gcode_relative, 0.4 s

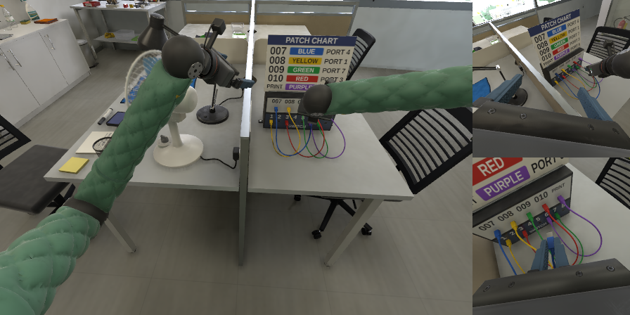R 837 -329 171, 66 -31 -69, -43 -90 0, 13. L 774 -32 375, 72 -56 -42, -70 -62 -36, 110. Base. Camera 146 -6 627, 72 -3 -69, -4 -100 0

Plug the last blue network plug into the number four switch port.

T1 G91 G1 X60.5 Y27.4 Z-30.7 A-0.4 B-0.1 C14.1 S0.0
T2 G91 G1 X0.1 Y0.3 Z-0.1
